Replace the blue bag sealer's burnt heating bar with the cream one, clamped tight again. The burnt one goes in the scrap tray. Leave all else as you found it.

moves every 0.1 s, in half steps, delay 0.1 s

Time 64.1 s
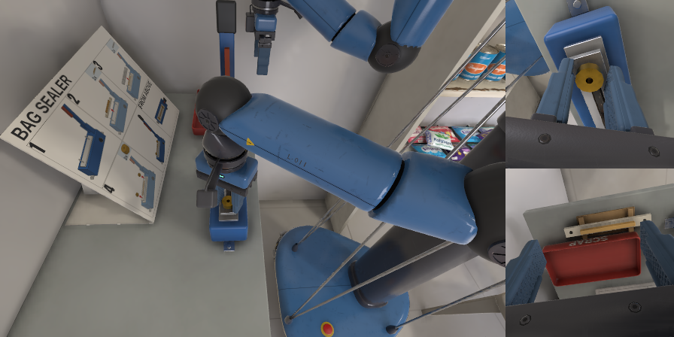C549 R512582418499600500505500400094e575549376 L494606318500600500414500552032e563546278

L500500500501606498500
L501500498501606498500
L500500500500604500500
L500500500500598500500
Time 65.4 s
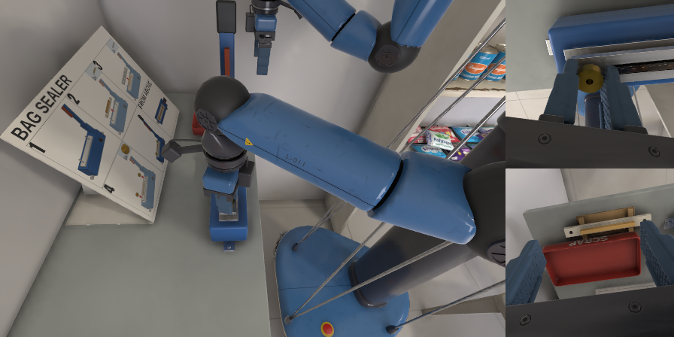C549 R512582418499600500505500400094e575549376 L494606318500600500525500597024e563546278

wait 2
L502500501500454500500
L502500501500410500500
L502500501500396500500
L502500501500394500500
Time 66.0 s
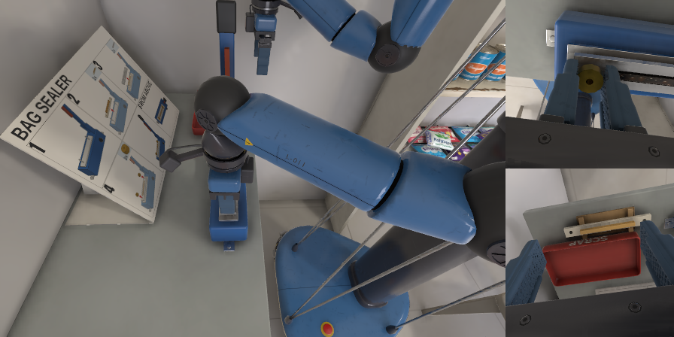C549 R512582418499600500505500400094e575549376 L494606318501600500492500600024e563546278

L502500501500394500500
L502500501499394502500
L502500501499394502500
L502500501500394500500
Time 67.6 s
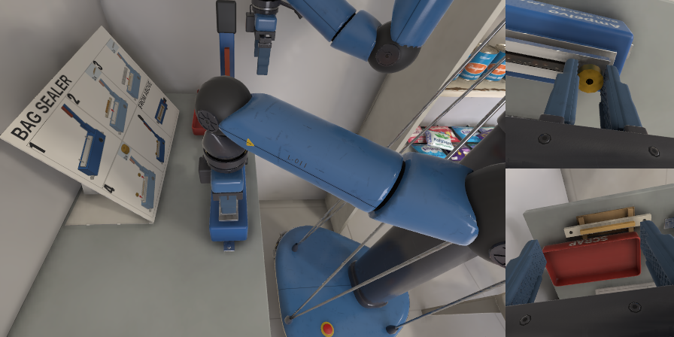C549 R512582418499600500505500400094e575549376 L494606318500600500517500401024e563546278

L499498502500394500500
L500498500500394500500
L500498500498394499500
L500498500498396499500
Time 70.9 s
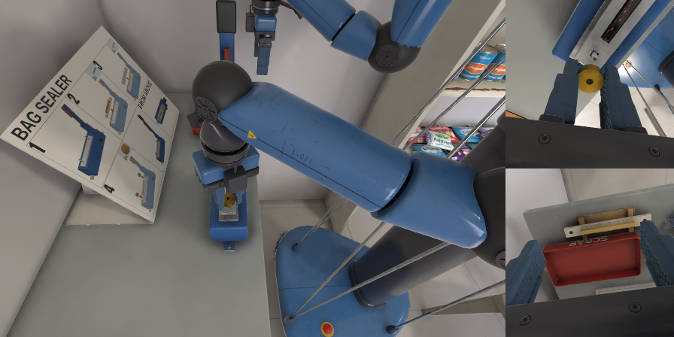C549 R512582418499600500505500400094e575549376 L494600315500600500593500537024e564546277

L502508473500576500500
L502508473500576500500
L502508473500576500500
L500510472500576500500
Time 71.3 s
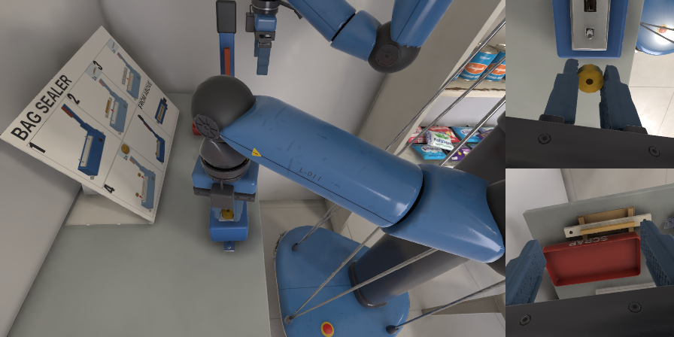C549 R512582418499600500505500400094e575549376 L494601309500600500598500480024e566547275

L502510473500576500500
L502510473500576500500
L502512473500576500500
L503516471500578500500
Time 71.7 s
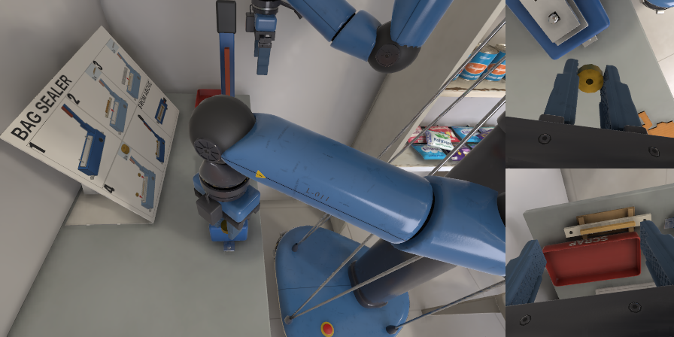C549 R512582418499600500505500400094e575549376 L494604303500600500571500429024e568547272

L503518471500578500500
L500522472499576502500
L502530473499576502500
L502542473498576499500
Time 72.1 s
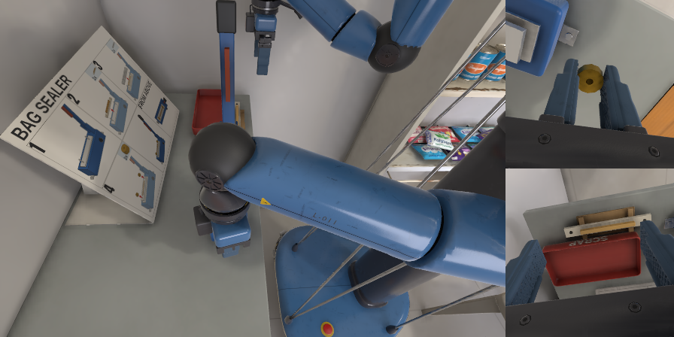C549 R512582418499600500505500400094e575549376 L495609296500600500520500402024e570548271

L501556474498572499500
L500566482500550500500
L503570490502526501500
L503552497500512503500
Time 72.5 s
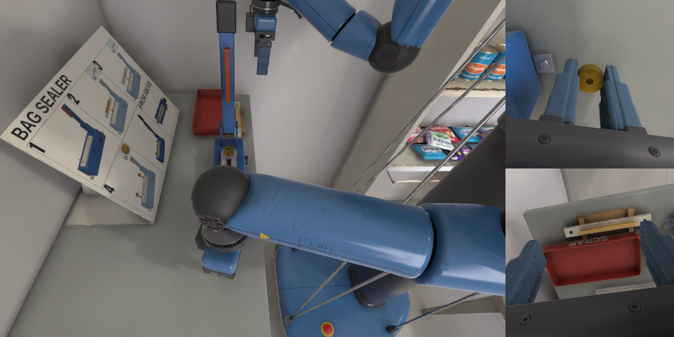C549 R512582418499600500505500400094e575549376 L495622292501600500476500403024e570548270

L500530500
L500512500500500500500
hold
L500500500
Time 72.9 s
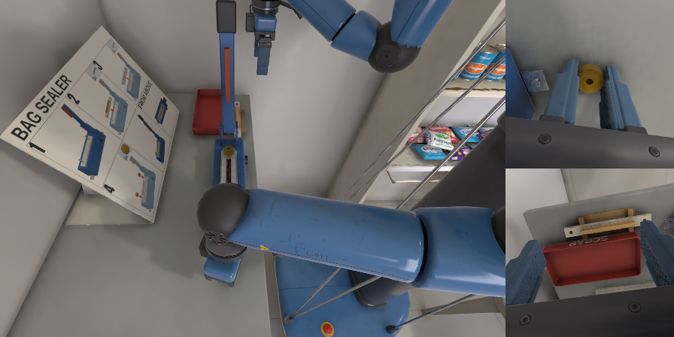C549 R512582418499600500505500400094e575549376 L495628291500600500472500404024e569548270

hold
L500498500500500500515
L500498500
hold
hold
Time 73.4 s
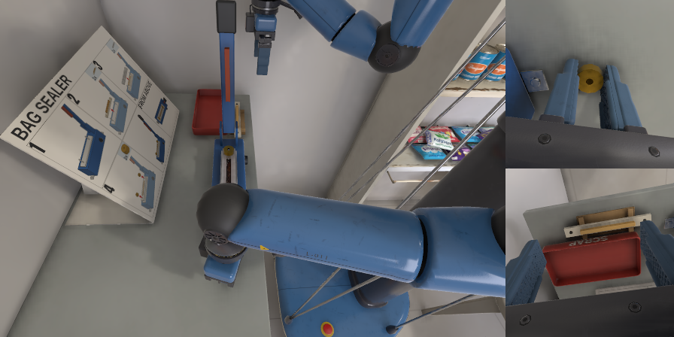C549 R512582418499600500505500400094e575549376 L495628291500600500472500404027e569548270

hold
hold
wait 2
L500474500500502500500
L500446503500508500500
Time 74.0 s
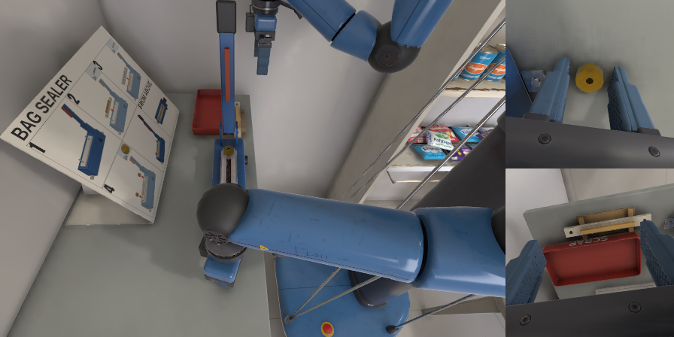C549 R512582418499600500505500400094e575549376 L495627291500600500472500404039e569548270

L500432513500532500500
L500430521500558500500
L499434526501570498500
L498442527501574498500
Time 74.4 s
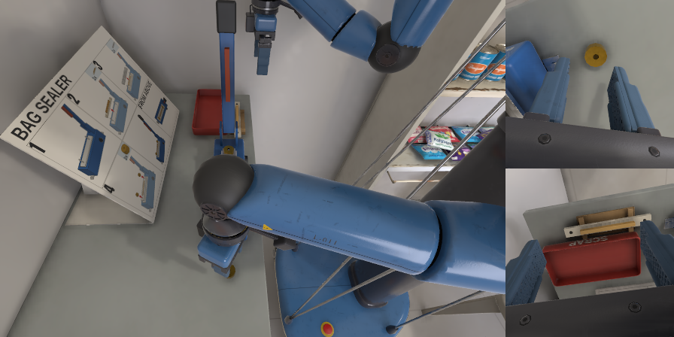C549 R512582418499600500505500400094e575549376 L495614294500600500450500413039e571548270

L497448529502574501500
L497456531502572501500
L499462536501572498500
L499466538500574500500
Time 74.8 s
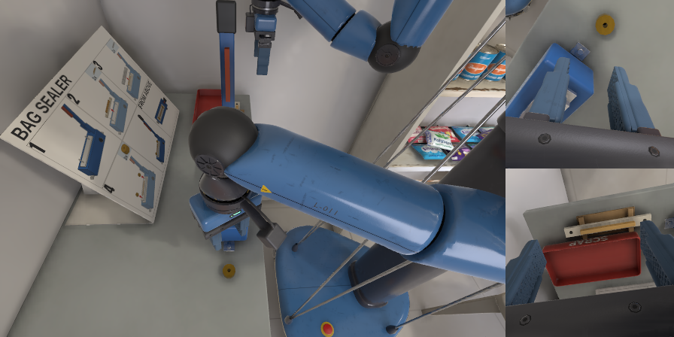C549 R512582418499600500505500400094e575549376 L494602301500600501409500459039e568547272

L498470540502574501500
L498476543502572501500
L497482547502572501500
L497486550502574501500
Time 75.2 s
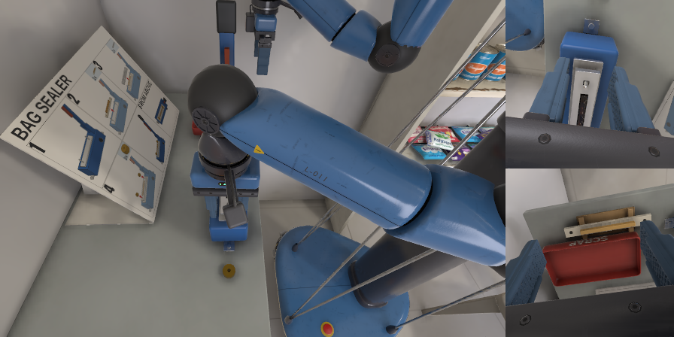C549 R512582418499600500505500400094e575549376 L494596309500600502400500508039e566547274

L497492550502574501500
L498496553502572501500
L497500557502572501500
L497504560502572504500
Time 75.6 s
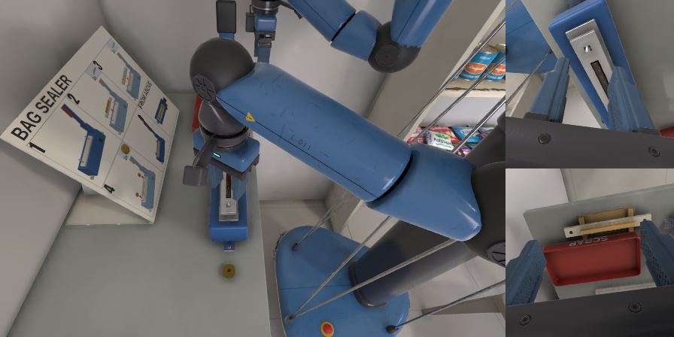C549 R512582418499600500505500400094e575549376 L494594322500600503424498565039e561545280

L497506560502572504500
L498508561502574501500
L495508561503574503500
L497508560502572504500
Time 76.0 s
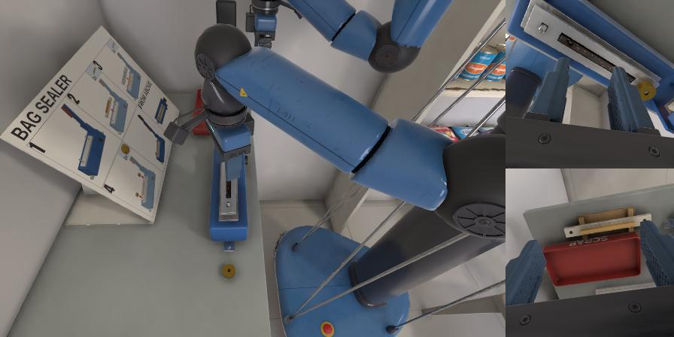C549 R512582418499600500505500400094e575549376 L493596336500600504471497596039e556542287

L497508560502572504500
L497508560502572504500
L498516558502568504500
L499526551503560503500
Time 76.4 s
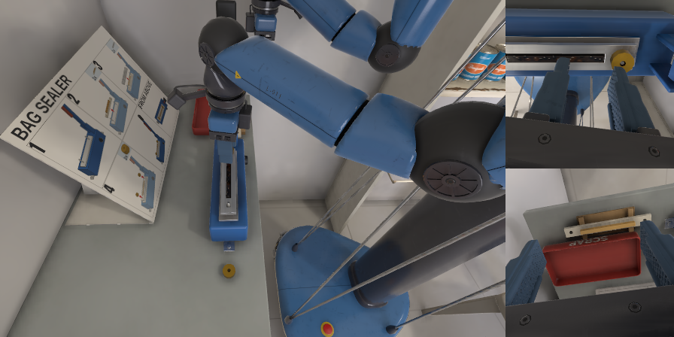C549 R512582418499600500505500400094e575549376 L492598349500600504526496597039e552538295

L499534533502538501500
L500538513502514501460
L500524503
L501508498500500500500
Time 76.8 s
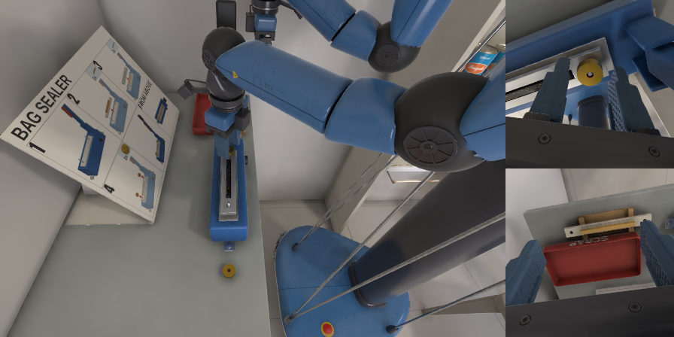C549 R512582419499600500505500400094e575549376 L492605355500600505548496588039e550536298

hold
hold
hold
hold
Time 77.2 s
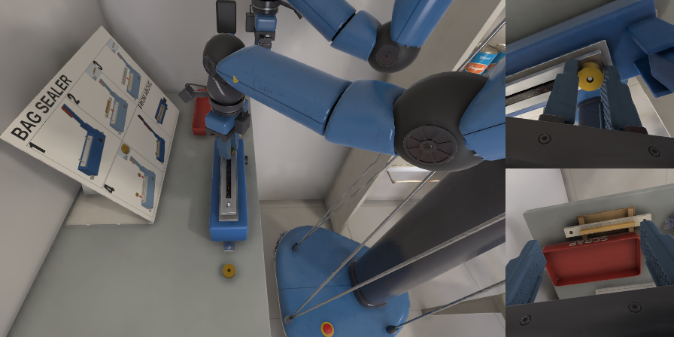C549 R512582418499600500505500400094e575549376 L492606355500600505548495588025e550536298

hold
L500500500501458498500
L500498500501416496500
L500498500501402493500
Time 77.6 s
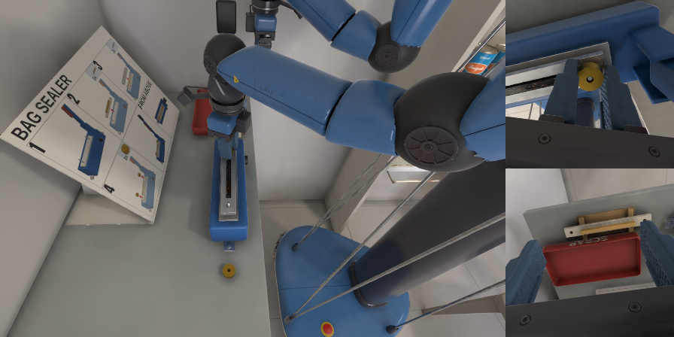C549 R512582419499600500505500400094e575549376 L492606355499600505527495596025e550536298

L500498500501402493500
L500498500502402494500
L500498500501400496500
L500498500501400496500
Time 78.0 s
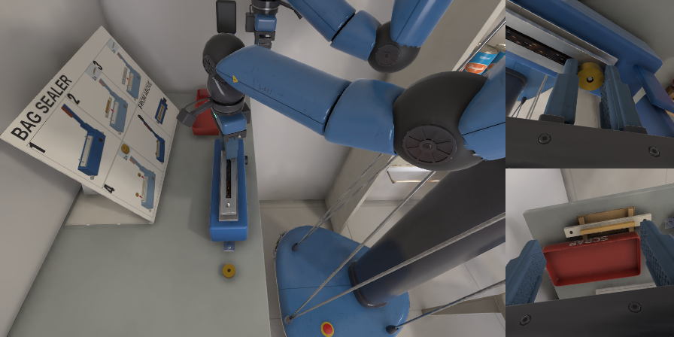C549 R512582419499600500505500400094e575549376 L492606355500600505454495589025e550536298

L500498500501402496500
L500498500500402494500
L500498500500402494500
L500498500501402493500
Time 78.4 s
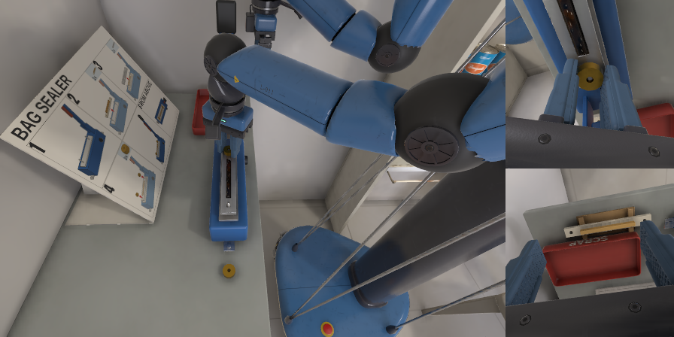C549 R512582418499600500505500400094e575549376 L492606355499600505406498533025e550536298

L501498498501400493500
L501498498501400493500
L500500500501402493500
L500500500501402493500
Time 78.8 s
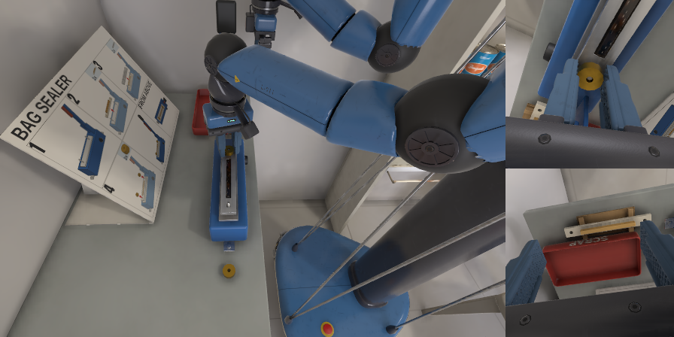C549 R512582419499600500505500400094e575549376 L492606355499600505409501460024e550536298

L500500500501400493500
L500500500502402491500
L500500500504402493500
L500498500502402494500
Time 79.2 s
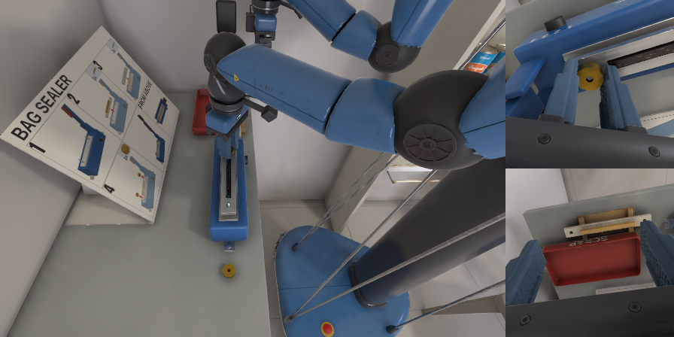C549 R512582418499600500505500400094e575549376 L492606355500600504461504408025e550536298

L500498500504408495514
L500498500503442497507
hold
hold
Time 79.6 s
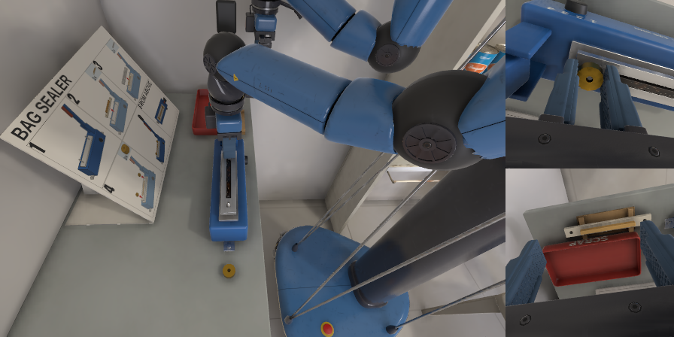C549 R512582418499600500505500400094e575549376 L492606355500600504514504401025e550536298

L500500500503500500500
hold
L501500498500508500500
L501498498500542503500
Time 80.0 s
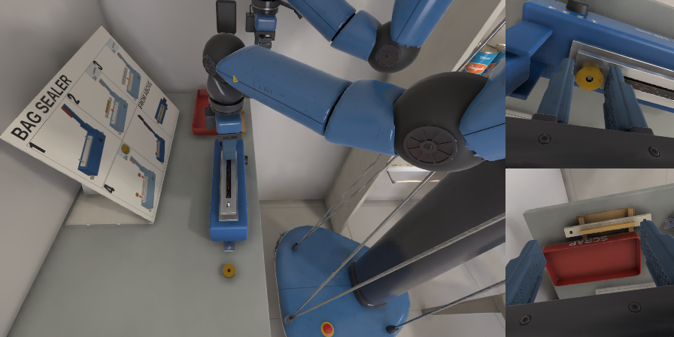C549 R512582418499600500505500400094e575549376 L492606355500600505512505401032e550536298

L500500500500578506500
L500500500499596504500
L500500500499598504500
L500500500500598506500
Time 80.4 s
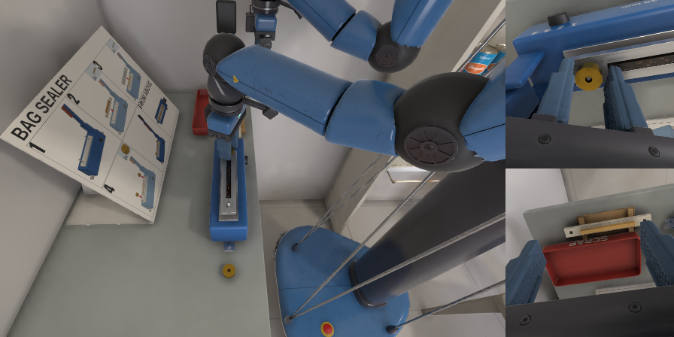C549 R512582418499600500505500400094e575549376 L492606355500600505456505410032e550536298

L500500500500598506500
L500498500499598504500
L500498500499598504500
L502500501500598506500
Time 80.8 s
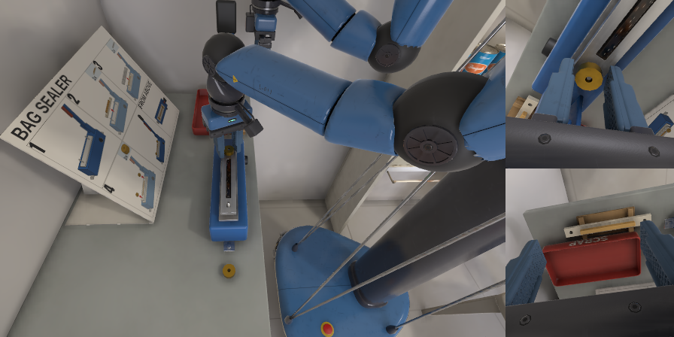C549 R512582418499600500505500400094e575549376 L492606355500600505407502464032e550536298

L502500501500598506500
L501500498500598506500
L501500498500598506500
L500500500499598507500
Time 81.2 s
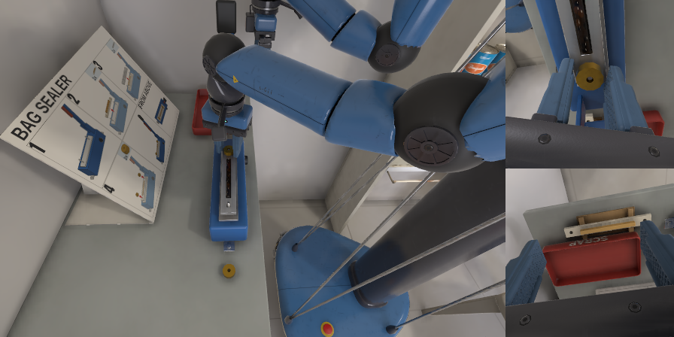C549 R512582418499600500505500400094e575549376 L492606355500600506407498538032e550536298

L500500500499598507500
L500500500499598504500
L500500500499598504500
L500498500500598506500
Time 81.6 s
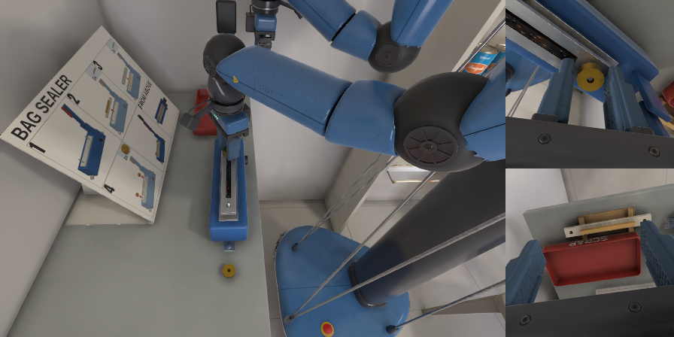C549 R512582418499600500505500400094e575549376 L492606355500600505458495591032e550536298

L500500500500598506500
L500500500500598506500
L500500500499592504500
L501500498500556503500
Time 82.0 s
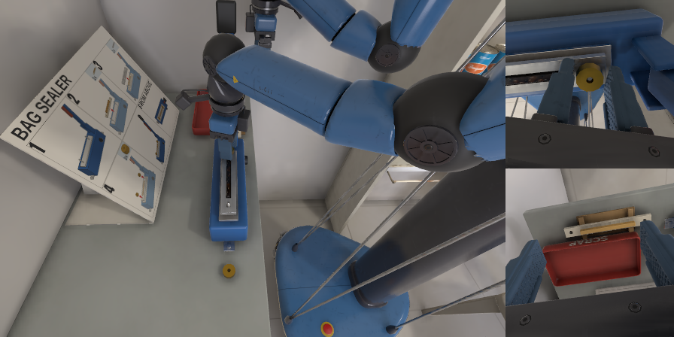C549 R512582418499600500505500400094e575549376 L492606355500600505539495592032e550536298

hold
L500500500500502500500
L500498500500500500468
hold
hold
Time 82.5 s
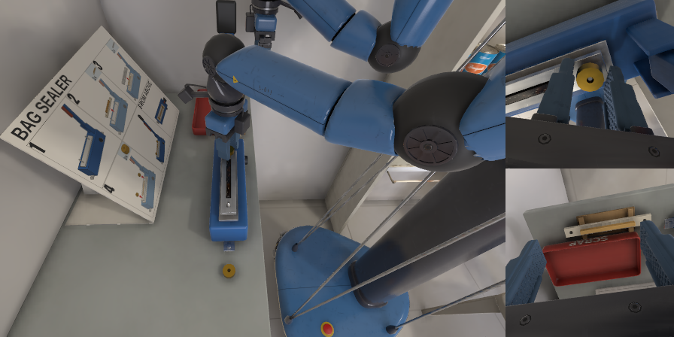C549 R512582418499600500505500400094e575549376 L492606355500600506546495588032e550536298

L500500500
hold
hold
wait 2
L500500500498458499500
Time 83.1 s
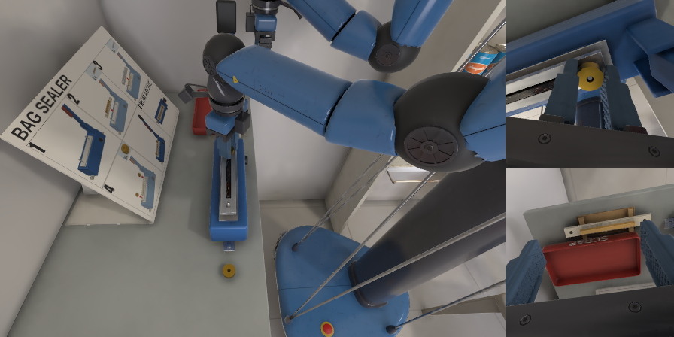C549 R512582418499600500505500400094e575549376 L492606355500600506546495589024e550536298

L500500500498416496500
L500500500500404494500
L500500500501402496500
L500500500501402496500
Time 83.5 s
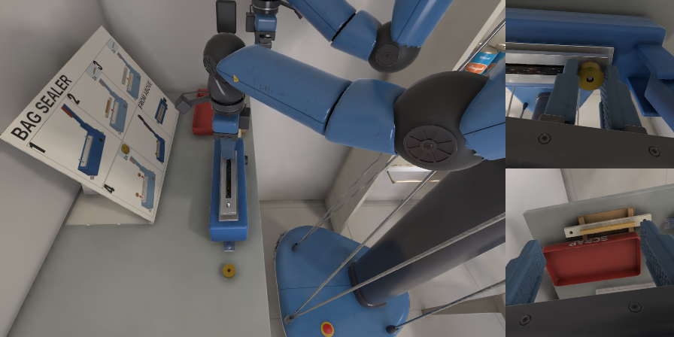C549 R512582418499600500505500400094e575549376 L492606355500600505498495600024e550536298

L500500500502402494500
L500500500502402494500
L500500500500402494500
L500500500500402494500
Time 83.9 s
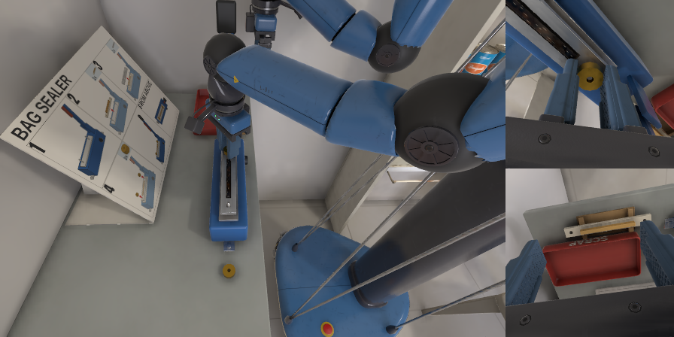C549 R512582418499600500505500400094e575549376 L492606355500600506430496572024e550536298

L501500498500402494500
L501500498500402494500
L501500498501402493500
L501500498501402493500
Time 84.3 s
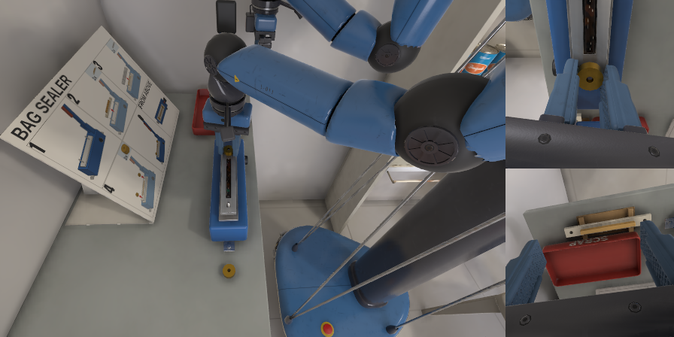C549 R512582419499600500505500400094e575549376 L492606355499600505400499505024e550536298

L501500498501402493500
L501500498501402493500
L501500498502400491500
L501500498502402491500
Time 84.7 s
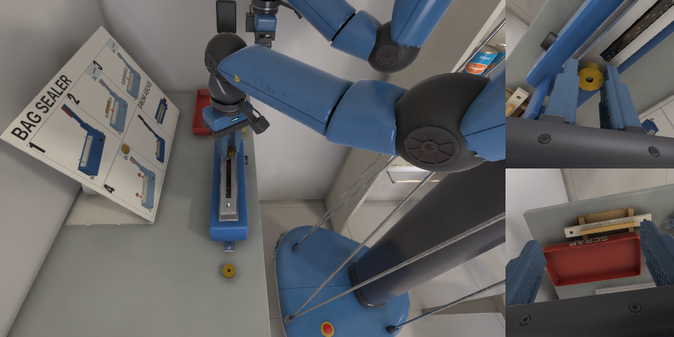C549 R512582419499600500505500400094e575549376 L492606355499600505424502435024e550536298

L501500498504402493500
L501500498502402494500
L501498498502408494514
L501500498503442497508
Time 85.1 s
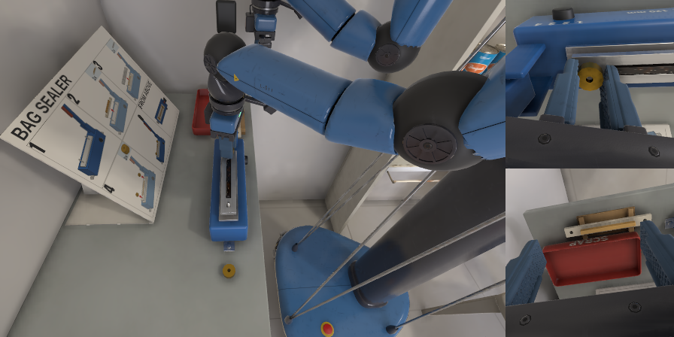C549 R512582419499600500505500400094e575549376 L492606355499600504488504401024e550536298

hold
hold
L500498500503508500500
L499498502502542501500
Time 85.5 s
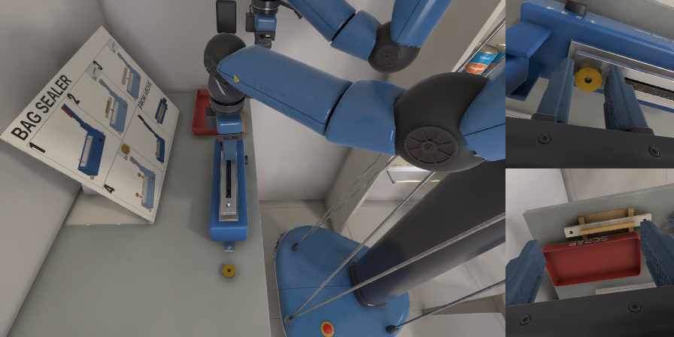C549 R512582418499600500505500400094e575549376 L492606355500600505513505401032e550536298

L499498502500578503500
L499500502500596506500
L500500500500598506500
L501500498499598504500
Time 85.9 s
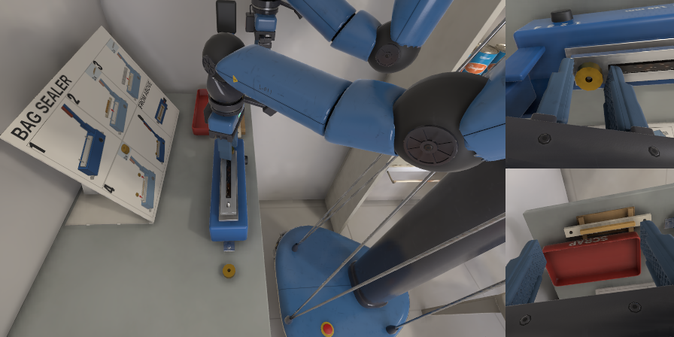C549 R512582418499600500505500400094e575549376 L492606355500600506465505407032e550536298

L500498500500598506500
L500500500500598506500
L500500500499598507500
L500500500499598507500
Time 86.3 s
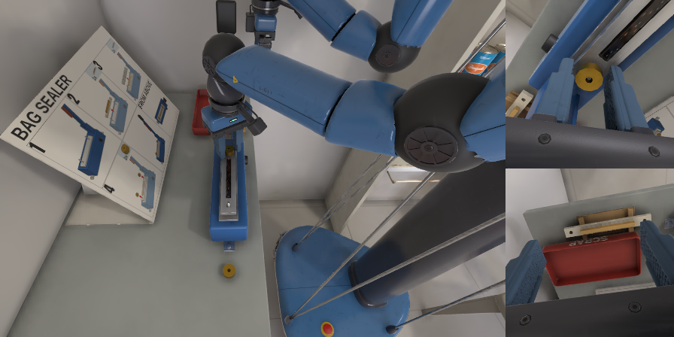C549 R512582418499600500505500400094e575549376 L492606355500600506407502464032e550536298

L502500501499598504500
L502500501499598504500
L500498500500600506500
L501500498500600506500
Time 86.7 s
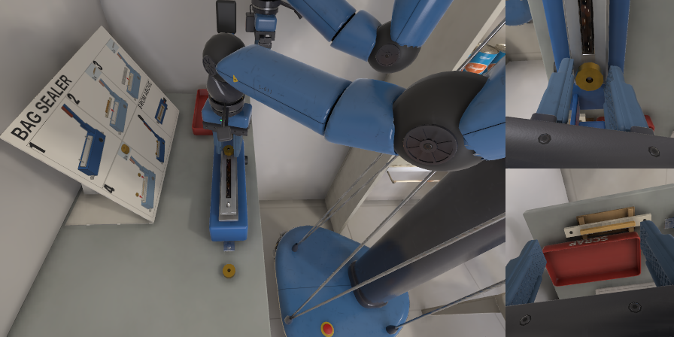C549 R512582418499600500505500400094e575549376 L492606355500600505407498538032e550536298

L501500498500598506500
L500500500500598506500
L500500500499598504500
L500500500498598506500
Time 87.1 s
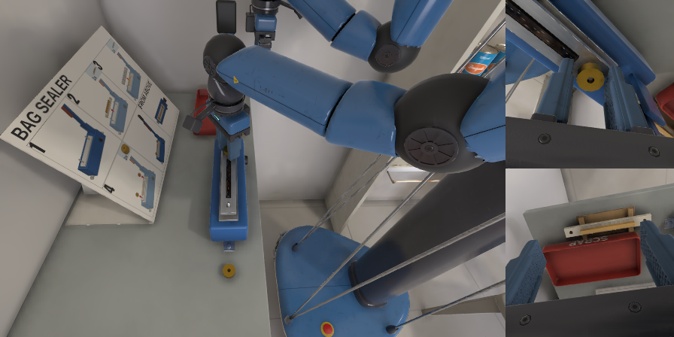C549 R512582418499600500505500400094e575549376 L492606355500600506450495587032e550536298

L500500500500598506500
L500500500500598506500
L500498500500590506500
L500498500500556503500
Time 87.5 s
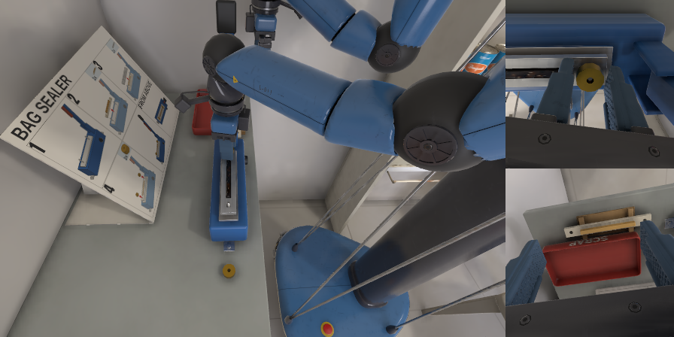C549 R512582418499600500505500400094e575549376 L492606355500600505531495595032e550536298

hold
L500500500500502500500
L500500500500500500468
hold
hold
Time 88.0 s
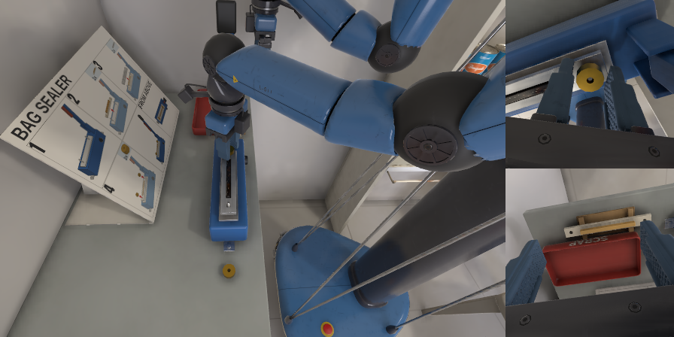C549 R512582418499600500505500400094e575549376 L492606355500600505546495588032e550536298

hold
hold
hold
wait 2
L501500498500458497500
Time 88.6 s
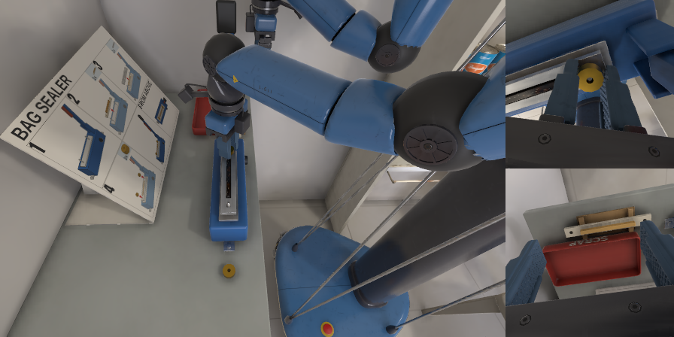C549 R512582419499600500505500400094e575549376 L492606355500600505546495589024e550536298

L501500498501416496500
L501500498501404496500
L501500498502402494500
L501500498504402493500
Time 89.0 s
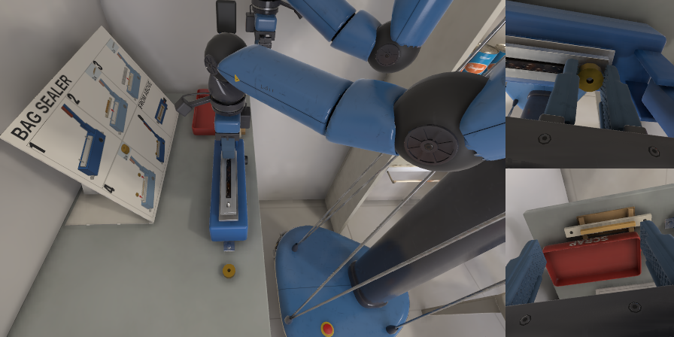C549 R512582419499600500505500400094e575549376 L492606355499600504480495598024e550536298

L500500500504402493500
L500500500502402494500
L500500500501402496500
L500500500501402496500
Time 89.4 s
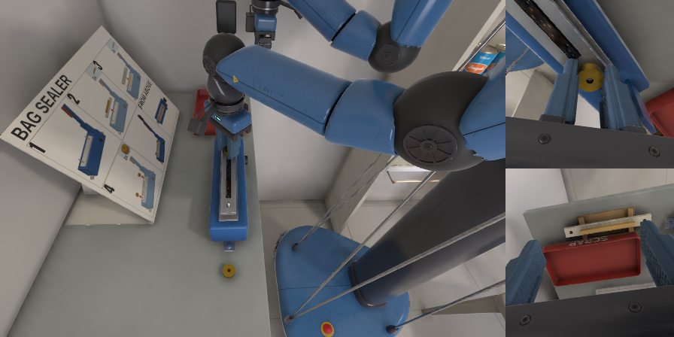C549 R512582418499600500505500400094e575549376 L492606355500600505424496565024e550536298

L500498500500402494500
L500498500501402493500
L500498500501400493500
L500500500500400494500
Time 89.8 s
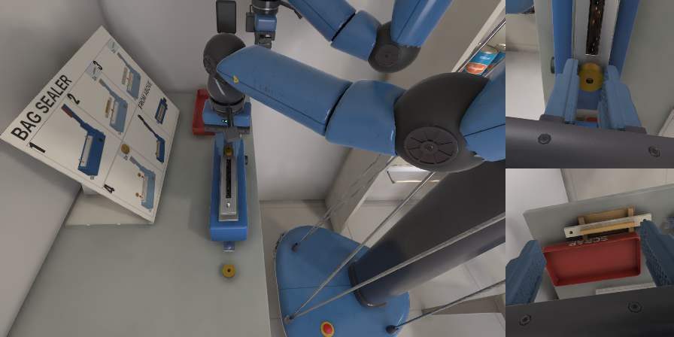C549 R512582418499600500505500400094e575549376 L492606355500600505400500496024e550536298

L500500500500402494500
L500498500501402493500
L500498500502402491500
L500498500504402493500
